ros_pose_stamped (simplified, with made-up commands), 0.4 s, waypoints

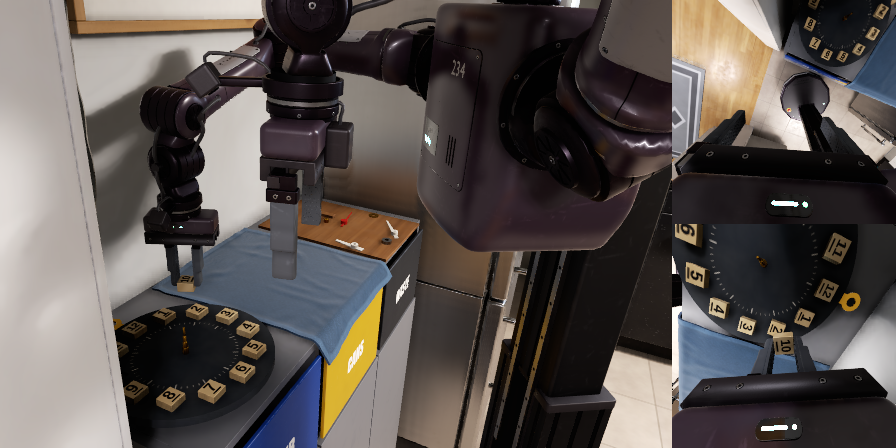R 494 -175 107, -1 0 -100, 99 -12 -1, 27. L 329 160 341, 0 0 -100, -28 -96 0, 110. Base. Camera 365 605 553, -14 -90 -40, -99 14 5
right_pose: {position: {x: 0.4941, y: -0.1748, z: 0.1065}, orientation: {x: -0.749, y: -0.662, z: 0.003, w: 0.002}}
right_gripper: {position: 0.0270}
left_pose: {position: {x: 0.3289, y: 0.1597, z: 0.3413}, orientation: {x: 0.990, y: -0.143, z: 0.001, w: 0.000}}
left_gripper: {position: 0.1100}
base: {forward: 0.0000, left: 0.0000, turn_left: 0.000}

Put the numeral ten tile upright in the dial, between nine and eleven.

right_pose: {position: {x: 0.5714, y: -0.0339, z: 0.1048}, orientation: {x: -0.861, y: -0.508, z: 0.000, w: -0.002}}
right_gripper: {position: 0.0170}
left_pose: {position: {x: 0.3288, y: 0.1606, z: 0.3415}, orientation: {x: 0.990, y: -0.143, z: 0.001, w: 0.000}}
base: {forward: 0.0001, left: 0.0001, turn_left: 0.000}
